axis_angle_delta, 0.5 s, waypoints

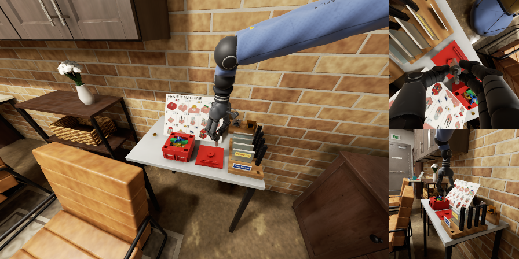R 635 -80 182, -1 -1 -100, -66 75 0, 14, tips 0 -19 176, 15 20 179, -15 15 177. Base. Head 4 37. Camera 136 -6 585, 80 6 -60, 7 -100 -1

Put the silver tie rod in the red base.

position: 5.7 16.2 1.5; rotation: 0.02 -0.01 1.00 29.7; gripper: 0.0; thumb: 0.0 1.8 -0.8; index: 0.0 -1.9 -0.7; middle: 0.0 -1.1 -0.4
base: 0.0 0.0 0.0
